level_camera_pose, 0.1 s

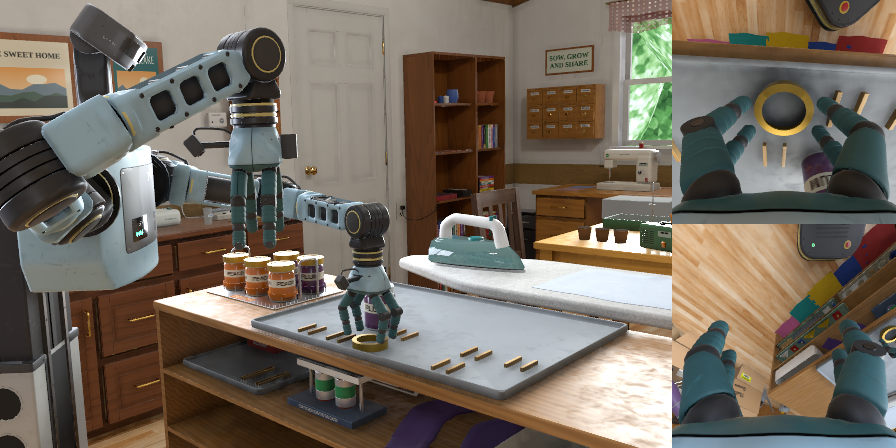R -104 131 885, 0 100 0, 0 0 100, 112, tips 19 -66 131, 19 66 131, -19 66 131, -19 -66 131. L 52 404 1316, 0 100 0, -73 0 68, 67, tips 18 42 131, 19 -42 131, -19 -41 131, -19 41 131. Base. Camera 445, -1 14 99, 100 4 0
R474533471500600500500500600112t500500500i500500500m500500500r500500500 L513601579500600500427500568067t500500500i500500500m500500500r500500500 B500500500

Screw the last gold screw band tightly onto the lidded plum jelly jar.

L513605579500600500427500568067t500501500
